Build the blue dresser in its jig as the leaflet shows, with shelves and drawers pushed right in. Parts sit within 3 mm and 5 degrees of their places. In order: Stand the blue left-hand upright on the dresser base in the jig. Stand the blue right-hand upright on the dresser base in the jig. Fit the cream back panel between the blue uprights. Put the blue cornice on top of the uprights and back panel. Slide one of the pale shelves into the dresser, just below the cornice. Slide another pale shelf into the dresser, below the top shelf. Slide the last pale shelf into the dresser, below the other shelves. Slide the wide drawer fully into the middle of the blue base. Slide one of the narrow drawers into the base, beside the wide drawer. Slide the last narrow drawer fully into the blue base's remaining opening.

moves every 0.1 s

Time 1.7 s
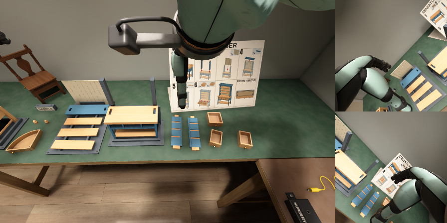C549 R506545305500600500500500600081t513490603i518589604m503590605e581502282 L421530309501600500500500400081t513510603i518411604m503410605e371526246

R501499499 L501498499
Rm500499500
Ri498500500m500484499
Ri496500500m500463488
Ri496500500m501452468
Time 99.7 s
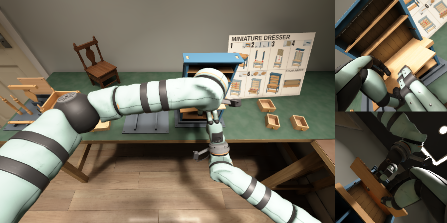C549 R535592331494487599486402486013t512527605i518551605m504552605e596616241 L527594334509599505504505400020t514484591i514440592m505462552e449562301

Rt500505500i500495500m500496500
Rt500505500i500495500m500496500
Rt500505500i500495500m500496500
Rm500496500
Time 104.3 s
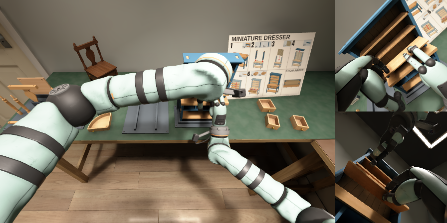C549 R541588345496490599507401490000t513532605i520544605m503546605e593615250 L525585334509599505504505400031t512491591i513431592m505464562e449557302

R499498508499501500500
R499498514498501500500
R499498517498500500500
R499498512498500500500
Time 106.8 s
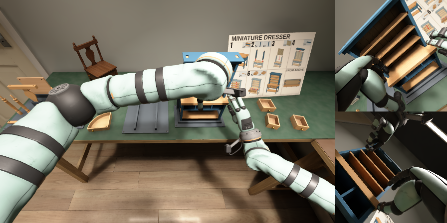C549 R560595341482512598472404507047t512510604i518570606m503569605e617596242 L525585333509599505504505400031t512491591i513431592m505464562e448557302

R551511502489489473500t500485500i500514500m500514500
R551509505489489472500
R551508509489490472500
R551509512490490472500
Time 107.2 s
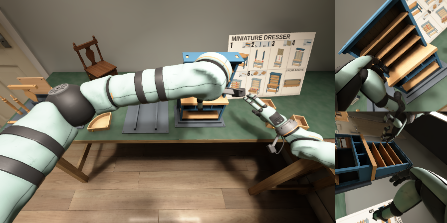C549 R583601343477537590434427514070t512498604i518581606m503581605e630567241 L525585334509599505504505400031t512491591i513431592m505464562e448557302

R551510514490491472500
R549511516489492471500
R546513518489492471500
R544516519490493471500
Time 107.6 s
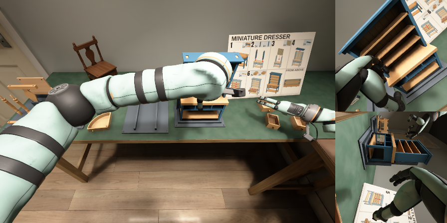C549 R606608351487559580407464512071t512498604i518581606m503581605e629554249 L525585333509599505504505400031t512491591i513431592m505464562e448557302

R540517519490494472500
R534517517491494475500
R523512512493496481500
R512507507496498488500
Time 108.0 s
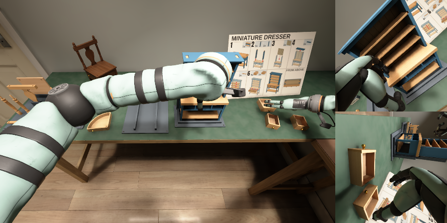C549 R621615357503569572400497507071t512498604i518581606m503581605e624554261 L525585333509599505504505400031t512491591i513431592m505464562e448557301

R503503503498499495500
hold
hold
R498498498
R498499499
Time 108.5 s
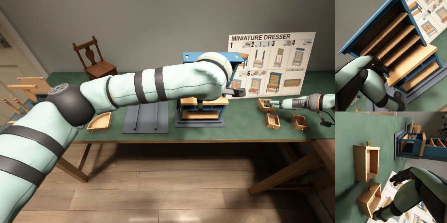C549 R622616358504570571400500507071t512498604i518581606m503581605e622555263 L525585333509599505504505400031t512491591i513431592m505464562e448556301

R498502500
R498505502
R498511506501500499500
R498515508
